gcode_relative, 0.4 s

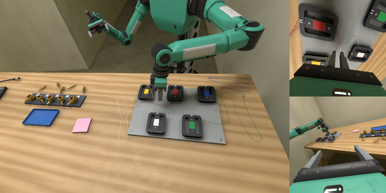R 574 -229 185, 39 91 -16, 90 -41 -14, 110. L 680 401 72, 17 5 -98, 75 64 16, 14. Camera 1005 723 586, -40 -55 -74, -71 70 -13

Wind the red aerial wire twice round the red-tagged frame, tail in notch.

T1 G91 G1 X-0.1 Y0.0 Z0.3
T2 G91 G1 X3.6 Y-3.3 Z-4.4 A-0.2 B2.5 C-4.0 S12.5
